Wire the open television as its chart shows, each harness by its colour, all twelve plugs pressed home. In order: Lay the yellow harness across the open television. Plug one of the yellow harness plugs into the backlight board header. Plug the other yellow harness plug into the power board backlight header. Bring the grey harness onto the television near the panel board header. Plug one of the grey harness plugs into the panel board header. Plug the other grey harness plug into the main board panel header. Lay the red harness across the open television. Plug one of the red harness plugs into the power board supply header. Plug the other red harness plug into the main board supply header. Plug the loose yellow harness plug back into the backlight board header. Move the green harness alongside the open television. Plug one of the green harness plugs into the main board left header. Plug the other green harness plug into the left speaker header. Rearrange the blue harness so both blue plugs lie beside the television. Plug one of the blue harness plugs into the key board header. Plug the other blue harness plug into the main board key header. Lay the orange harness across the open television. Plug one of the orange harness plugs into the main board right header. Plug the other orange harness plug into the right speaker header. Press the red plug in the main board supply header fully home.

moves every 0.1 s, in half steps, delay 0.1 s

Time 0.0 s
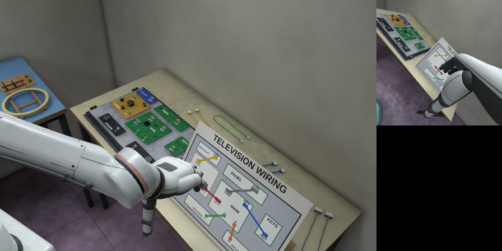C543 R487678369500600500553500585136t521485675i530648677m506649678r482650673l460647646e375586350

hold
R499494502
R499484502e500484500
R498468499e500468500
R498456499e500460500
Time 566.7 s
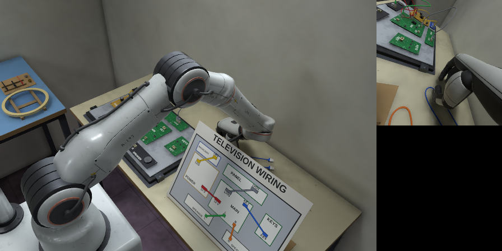C543 R538740476497600509465491593006t524547655i525587657m509562605r486557594l470555584e495607399

hold
R499500496
R502504493500498500500
R502506490500496500500
R502504490
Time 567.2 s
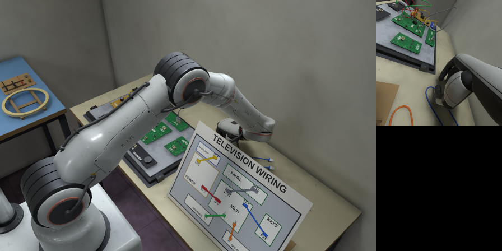C543 R538741475497600508464491593006t524547655i525587657m509562605r486557594l470555584e496608399

R502504490500496500500
R502506490
R504506492500496500500
R504504492
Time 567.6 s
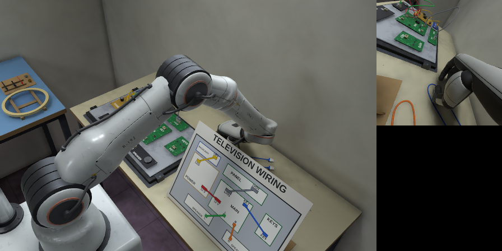C543 R539743473497600508461491592006t524547655i525587657m509562605r486557594l470555584e497609398

R502504493500498500500
R499504496
R499504498
R499504498
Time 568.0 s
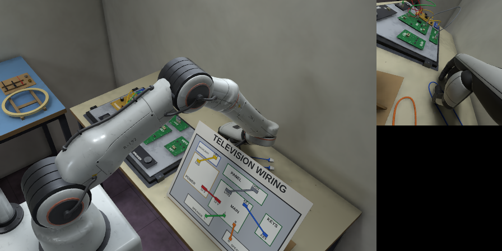C543 R539744472496600508461491591006t524547655i525587657m509562605r486557594l470555584e498610398

R499504498
R499504498
R499498498
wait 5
R497498500t500504500i501495500
hold
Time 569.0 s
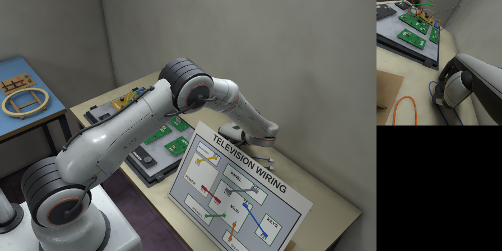C543 R539745472497600508461491591006t524547655i525587657m509562605r486557594l470555584e498610398

Rt500504500i501495500
Rt500503500i500495500
Rt500503500i500495500
Rt500503500i500495500
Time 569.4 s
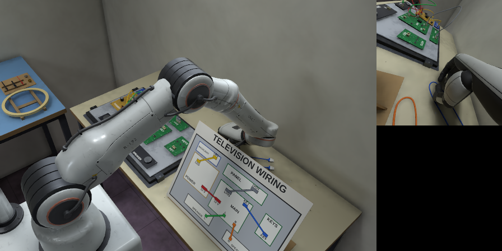C543 R539745472496600508461491591000t524552655i526580657m509562605r486557594l470555584e498610398

Rt500504500i501495500
Rt500504500
Rt500504500i501496499
Rt500504500i500495499
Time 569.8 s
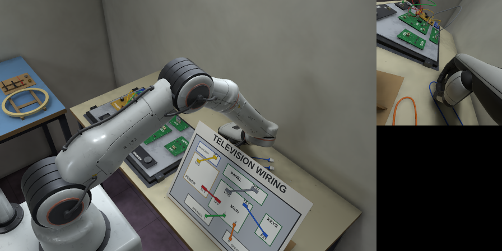C543 R539745472496600508461491591000t524555655i527575657m509562605r486557594l470555584e498610398

Rt500505500
Rt500505499
Rt502511494i502489493m499500498r500500498l501501499
Rt504522486i505479485m500500495r500500496l501501497
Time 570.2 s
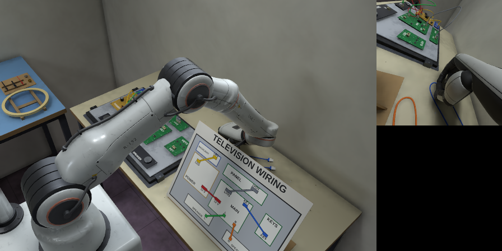C543 R539744472497600508461491591000t524557656i526574658m509562605r486557594l470555584e498610398

Rt506530480i507472478r500500496l501501496
R498494501m500500495r500500496l501501496
R500484503m500500496r500500496l501501496
R501472507m500500496r500500496
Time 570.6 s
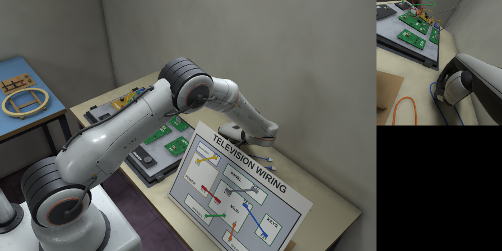C543 R539744473496600508461491591000t524558656i526574658m509562599r486557589l470557580e497610398

R502460512499502498500m500500496r500501496l500501497
R503452516m500500496r500501496l500501497
R505440525499502498500m500500496r499501496l500501497
R506432529499504498500m500500496r499501496l500501497
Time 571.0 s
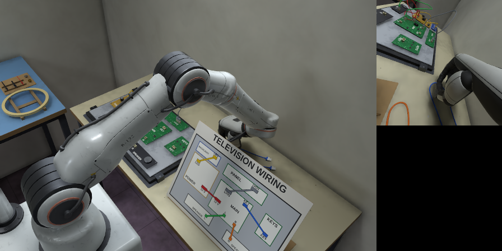C543 R540735476497600507462492592000t524558656i526574658m509562594r486558584l470558575e494604398

R502422537497504497500m500501496
R496418542497504497500r500502498l500501498
R493416550498506494500m500502498
R489416556498506494500r500502499
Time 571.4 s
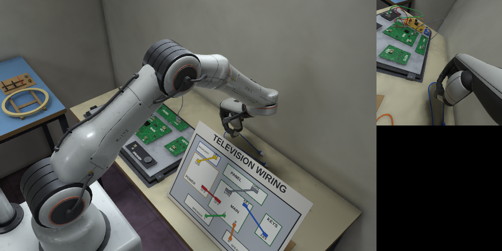C543 R540718485500600506465494593000t524558656i526574658m510563589r486560580l469559573e487597399

R485418560499506496500
R481422561499506496500
R473426564499506496500
R471426568499504496500
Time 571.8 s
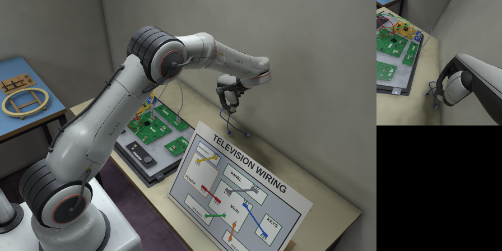C543 R537700499504600504469497595000t524558656i526574658m510564589r486561580l469559572e480592402

R469434565499504496500
R466438562500504497500
R467446554500504497500
R473454546500504497500
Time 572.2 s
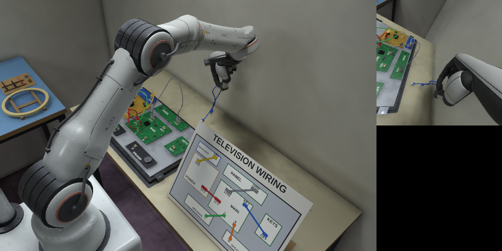C543 R529686513506600503472499596000t524558656i526574658m510564589r486561580l469559572e474590407

R477460538
R482468528502502499500
R488476520502502499500
R492482515502502499500
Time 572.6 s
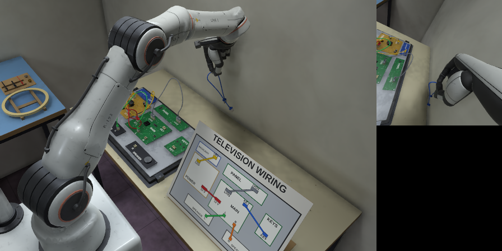C543 R525678522508600502475500597000t524558656i526574658m510564589r486561580l469559572e472591409

R495490507
hold
hold
R499496496
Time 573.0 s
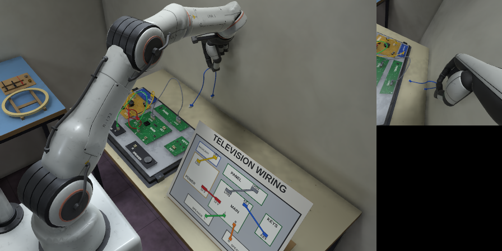C543 R524677523508600503475499597000t524558656i526574658m510564589r486561580l469559572e471591409

hold
hold
hold
hold
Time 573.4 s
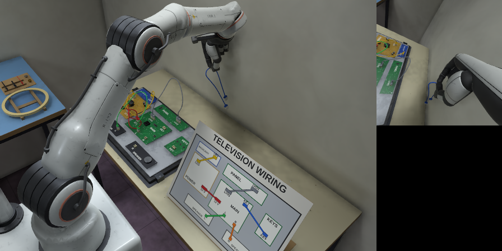C543 R524677523508600503475499597000t524558656i526574658m510564589r486561580l469559572e471591409

hold
hold
hold
hold
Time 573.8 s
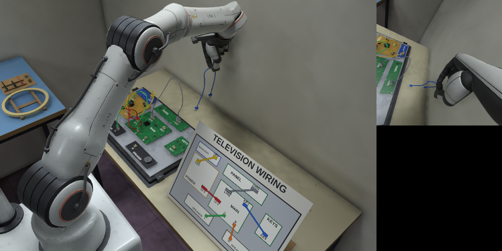C543 R524677523508600503475499597000t524558656i526574658m510564589r486561580l469559572e471591409

hold
hold
hold
hold
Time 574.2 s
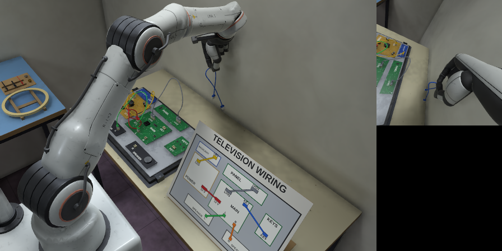C543 R524677523508600503475499597000t524558656i526574658m510564589r486561580l469559572e471591409

hold
hold
hold
R500498497499500498500
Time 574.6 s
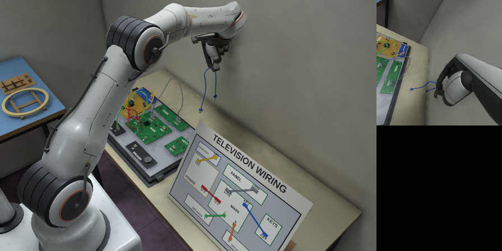C543 R524677523508600503475499597000t524558656i526574658m510564589r486561580l469559572e471591409

hold
R499498498500500500500
hold
hold
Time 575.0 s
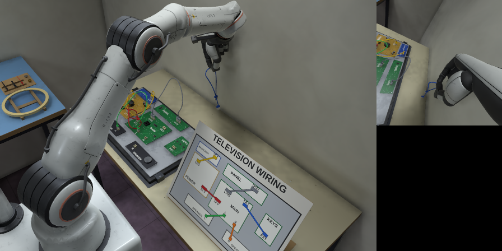C543 R524677523509600502475500597000t524558656i526574658m510564589r486561580l469559572e471591410

hold
hold
hold
hold
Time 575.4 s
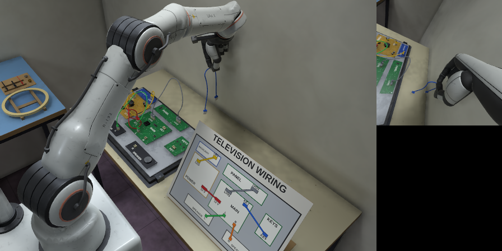C543 R524677523509600502475500597000t524558656i526574658m510564589r486561580l469559572e471591410

hold
hold
hold
hold
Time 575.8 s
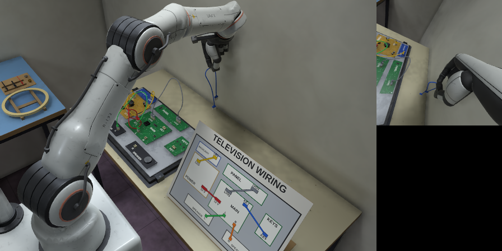C543 R524677523509600502475500597000t524558656i526574658m510564589r486561580l469559572e471591410

hold
hold
hold
hold
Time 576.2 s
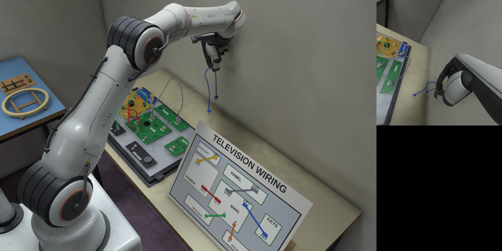C543 R524677523509600502475500597000t524558656i526574658m510564589r486561580l469559572e471591410

hold
hold
hold
hold
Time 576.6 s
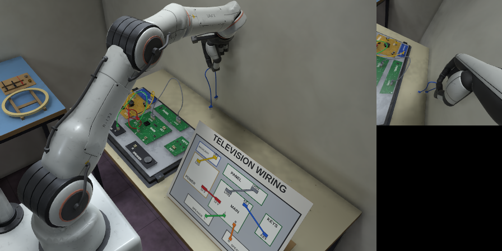C543 R524677523509600502475500597000t524558656i526574658m510564589r486561580l469559572e471591410

hold
hold
hold
hold
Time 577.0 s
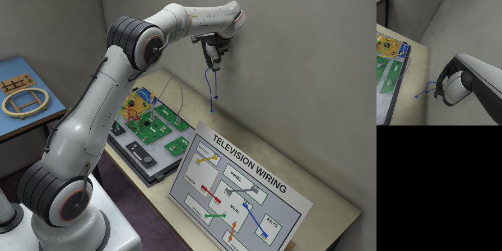C543 R524677523509600502475500597000t524558656i526574658m510564589r486561580l469559572e471591410

hold
hold
hold
hold
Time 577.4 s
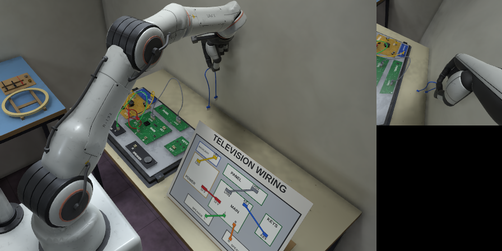C543 R524677523509600502475500597000t524558656i526574658m510564589r486561580l469559572e471591410

hold
hold
hold
hold
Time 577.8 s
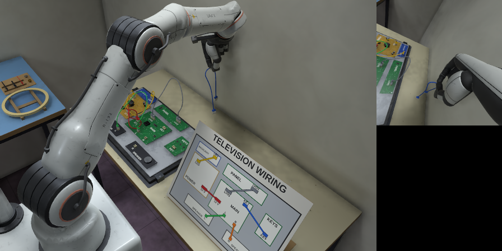C543 R524677523509600502475500597000t524558656i526574658m510564589r486561580l469559572e471591410

hold
hold
hold
hold
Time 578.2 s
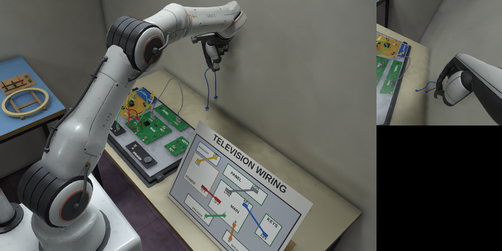C543 R524677523509600502475500597000t524558656i526574658m510564589r486561580l469559572e471591410

hold
hold
hold
hold
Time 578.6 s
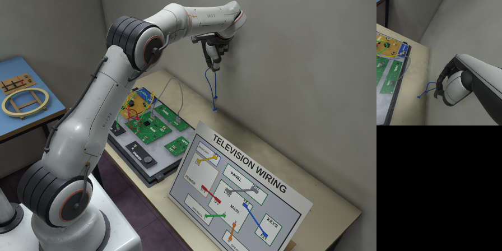C543 R524677523509600502475500597000t524558656i526574658m510564589r486561580l469559572e471591410

hold
hold
hold
hold
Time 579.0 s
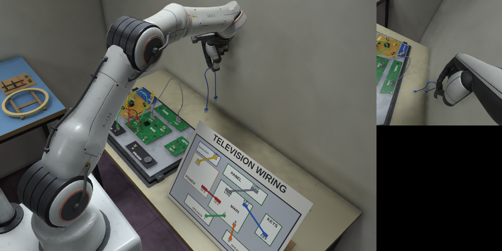C543 R524677523509600502475500597000t524558656i526574658m510564589r486561580l469559572e471591410

hold
hold
hold
hold
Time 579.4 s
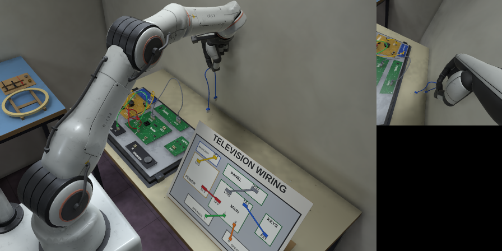C543 R524677523509600502475500597000t524558656i526574658m510564589r486561580l469559572e471591410

hold
hold
hold
hold
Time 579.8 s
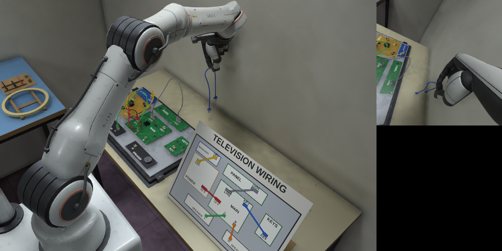C543 R524677523509600502475500597000t524558656i526574658m510564589r486561580l469559572e471591410

R500508497
R500518497501498502500
R502528496501496502500
R502532493
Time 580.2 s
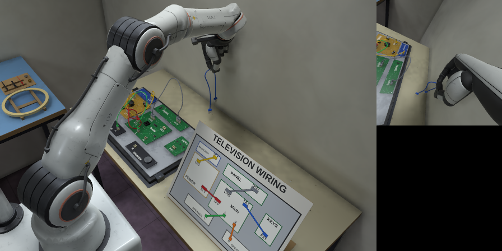C543 R524680523508600503474499597000t524558656i526574658m510564589r486561580l469559572e472592410

R504542486500496500500
R506548479
R511554473502498499500
R512562464502496499500
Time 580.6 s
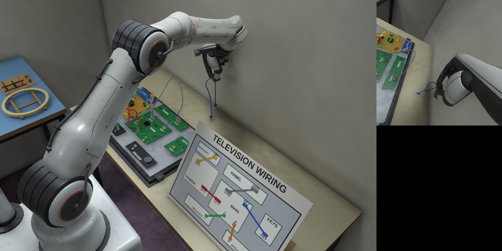C543 R525690521508600503472500596000t524558656i526574658m510564589r486561580l469559572e474594410

R514570454
R516574447
R519572439
R520568434
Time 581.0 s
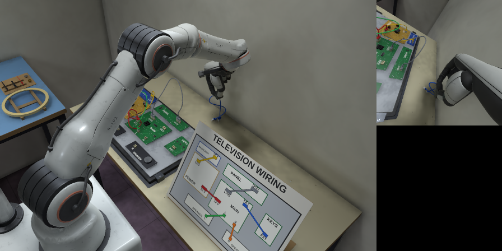C543 R529706511508600503470499595000t524558656i526574658m510564589r486561580l469559572e478596408

R520568428
R519566429
R520566431
R520566428
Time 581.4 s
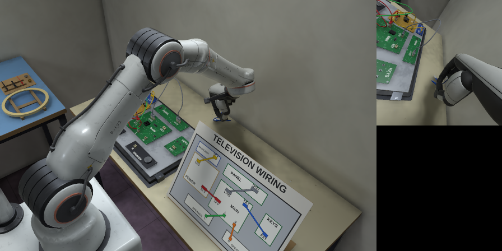C543 R534722496508600504470499595000t524558656i526574658m510564589r486561580l469559572e484597405

R520560431
R518552435
R513544444
R510540450
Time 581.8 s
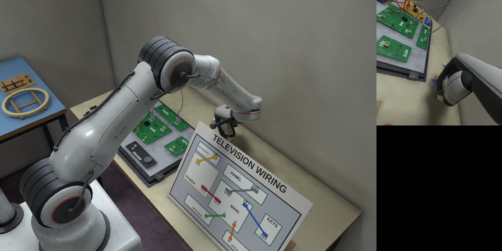C543 R538735481508600504470499595000t524558656i526574658m510564589r486561580l469559572e489601401

R509532458
R509524467
R503516476
R501510483
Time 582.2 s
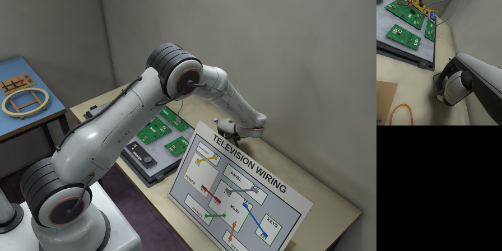C543 R540742473508600503470499595000t524558656i526574658m510564589r486561580l469559572e492603399

R501504492
hold
hold
hold
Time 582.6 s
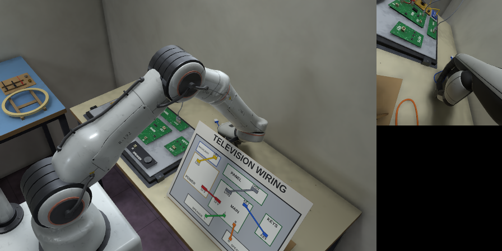C543 R541743472508600503470500595000t524558656i526574658m510564589r486561580l469559572e493603399

R500500497t505529481
Rt504519487i505482486m500500503r500499502l501499502
Rt502500495i501501495m499498509r500499505l501497507
Rt500486501i498515499m499496512r500499509l501498508
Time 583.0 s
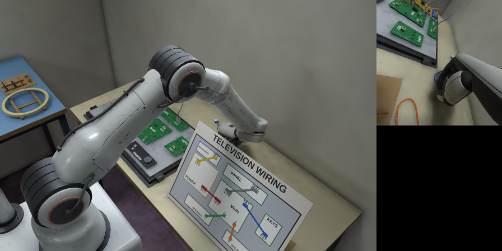C543 R541744471508600503470500595000t524558656i526574658m510564589r486560580l469559572e493603399

R497492500t501484500i498517500m499498511r500498506l501498509
R497486503501502502500i498515502m500500507r500499503
R495478512503508503500t500495500i499505501m500500503r500500503l500499504
R494474524502516506500m500501503r500500503
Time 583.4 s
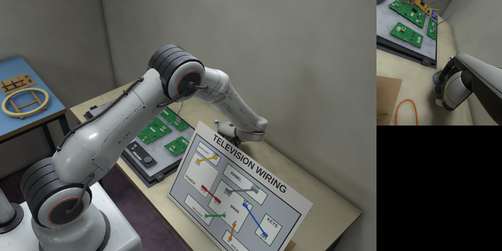C543 R540742472508600503471499596011t525543655i525590656m509561603r486558589l470556583e492602399

R489472543506526510500i500499500
R485474560510538515500r500499502
R482478575511548519500r500499502
R480484582512554521500
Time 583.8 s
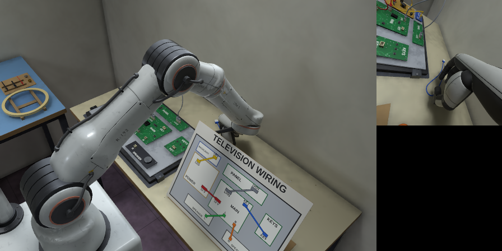C543 R537736484499600508495492600013t524542655i525591657m509562605r486558592l469555585e488600402

R480488588514558522500r500500501
R479490583514556520500
R481490574514554520500
R482492562513552518500
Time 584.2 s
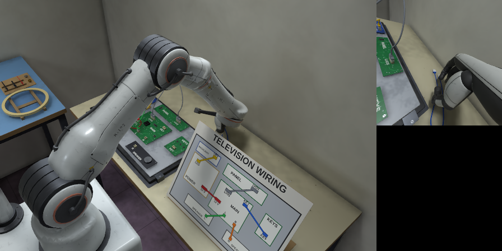C543 R532734503488597520538486591013t524542655i525591657m509562605r486557593l469555585e482601409

R485496547511548517500
R484500534510544515500
R488502523510540515500
R490502519509538514500
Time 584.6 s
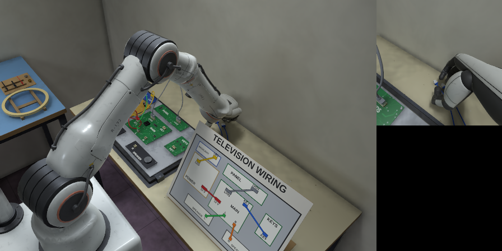C543 R528733514483593533569488571013t524542655i525591657m509562605r486557593l469555585e477601414

R497504515507538512500
R505508509507536512500
R514514501509536514500
R520516496509536514500
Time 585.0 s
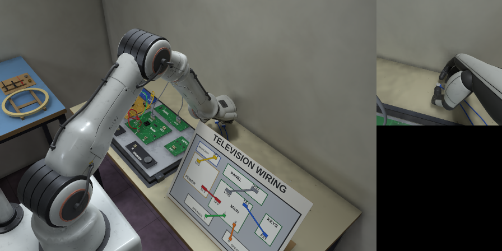C543 R528735518484589543587493548013t524542655i525591657m509562605r486557593l469555585e474602417

R522518495507532512500
R519518495505526509500
R512518493502516506500
R506512495501508502500
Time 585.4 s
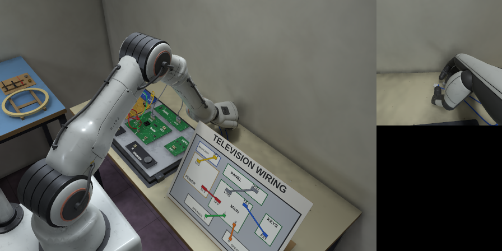C543 R533739518486585551596500527013t524542655i525591657m509562605r486557593l469555585e475606419

R505504496
hold
R500498497
hold
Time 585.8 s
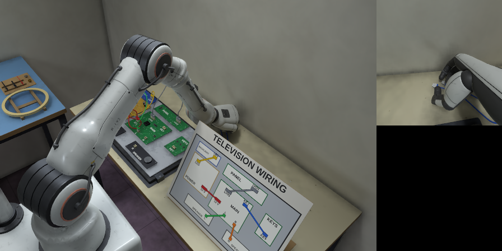C543 R533740518487585552597500525013t524542655i525591657m509562605r486557593l469555585e475607419

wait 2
R499500498
R494504500
R493506501
R497504503
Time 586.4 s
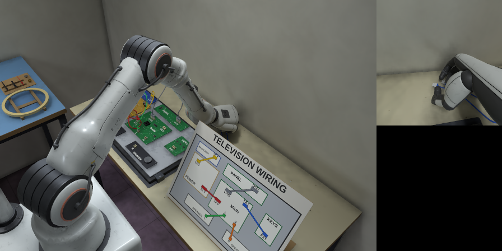C543 R533741518487585552597500525013t524542655i525591657m509562605r486557593l469555585e475607420

R500504503
R500504503
R497504503
R497504503
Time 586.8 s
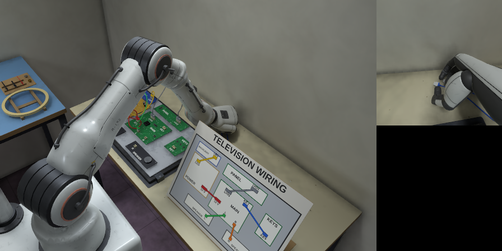C543 R533743519487585552597500525013t524542655i525591657m509562605r486557593l469555585e475609421

R498506501
R500504500
R499502498
R500498497
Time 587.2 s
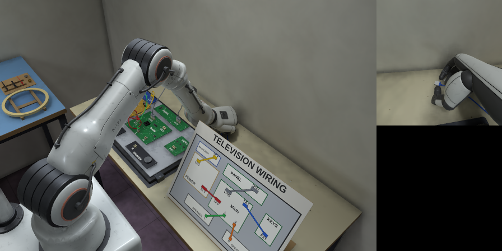C543 R532744520487585552597500525013t525542655i525591657m509562605r486557593l469555585e475610421

hold
Ri500499500
hold
R499498498t500501500
hold
Rt500504500i500496500
Rt500504500i501495500
Rt500504500i501495500
Ri500495500
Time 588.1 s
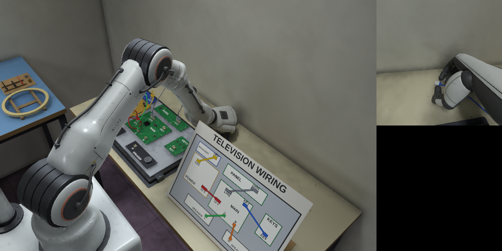C543 R532744520487585552597500525007t525546655i525587657m509562605r486557593l469555585e475610421

R500500497t499503500i500495500
Ri500495500
Rt499503500i500495500
Rt499500499i500499499
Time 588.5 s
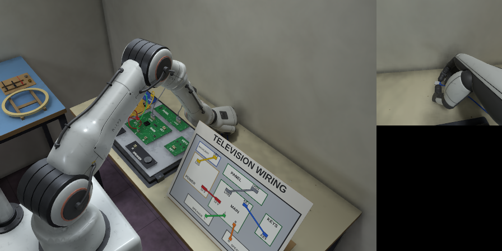C543 R532744520487585552597500525003t525548655i526583657m509562605r486557593l469555585e475610421

Rt500502498i501497498m500500498r500500499l501500499
R499500498t500505497i501494496m500499495r500500496l501501496
Rt500507498i501493497
Rt500505499m500500495r500500496l501501496
